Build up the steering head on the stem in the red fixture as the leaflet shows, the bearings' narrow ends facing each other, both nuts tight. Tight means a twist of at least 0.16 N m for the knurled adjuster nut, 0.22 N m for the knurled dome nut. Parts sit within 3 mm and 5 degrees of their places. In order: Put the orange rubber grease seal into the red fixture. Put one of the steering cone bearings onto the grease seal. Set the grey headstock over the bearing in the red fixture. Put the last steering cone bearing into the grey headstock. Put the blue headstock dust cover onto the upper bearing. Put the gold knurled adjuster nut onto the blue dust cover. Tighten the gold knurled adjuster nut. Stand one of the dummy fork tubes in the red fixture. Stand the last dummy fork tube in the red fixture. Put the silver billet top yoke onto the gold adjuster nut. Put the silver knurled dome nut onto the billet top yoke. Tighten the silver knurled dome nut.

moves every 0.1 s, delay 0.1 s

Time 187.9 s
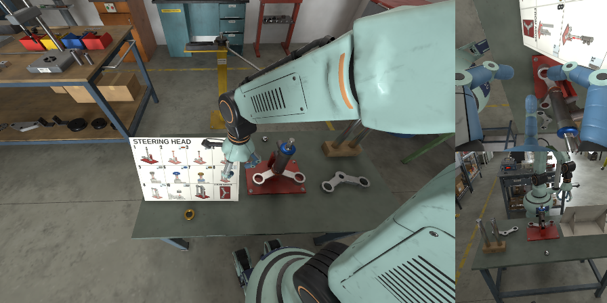C553 R501623319501600500548499588051t500466635i529516635m471517635e541508264

R452535479499478501500
R453538479500479502500
R454540479500480502500
R456541480499481501500
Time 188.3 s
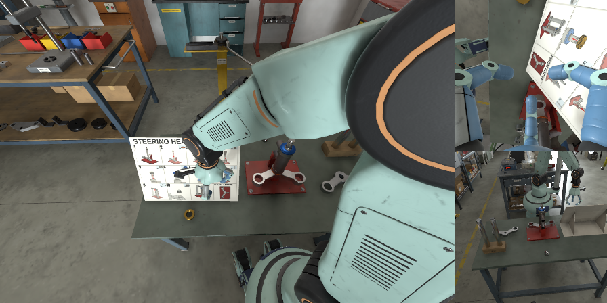C554 R483637312501600500522500597052t500466635i529517635m471517635e532511271

R458543482500483501500
R461545483500486502500
R467546485500488502500
R476543489500492501500
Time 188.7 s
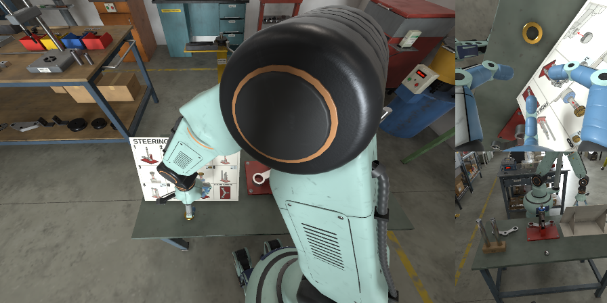C554 R465655304501600500499500600052t500466635i529517635m471517635e513521279

R485535493500496501500
R493525496
R498515499
R500507500
